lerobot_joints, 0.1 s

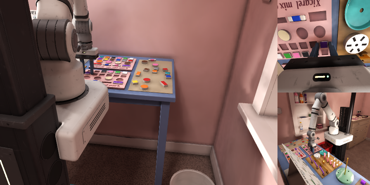R joints -14 37 125 0 19 10, 469 98 803, -1 0 -100, -7 100 0, 33. Torso joints 500. Base. Camera -483 -346 1229, 87 16 -47, 20 -98 2
{"j1.pos": -13.5, "j2.pos": 37.0, "j3.pos": 124.7, "j4.pos": -0.4, "j5.pos": 18.7, "j6.pos": 10.0, "grip.pos": 30, "t1.pos": 499.5, "forward.pos": 0.0, "left.pos": 0.0, "turn_left.pos": 0.0}

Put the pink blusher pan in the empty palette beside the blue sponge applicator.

{"j1.pos": -13.5, "j2.pos": 37.1, "j3.pos": 124.7, "j4.pos": -0.4, "j5.pos": 18.7, "j6.pos": 9.9, "grip.pos": 36, "t1.pos": 499.5, "forward.pos": 0.0, "left.pos": 0.0, "turn_left.pos": 0.0}
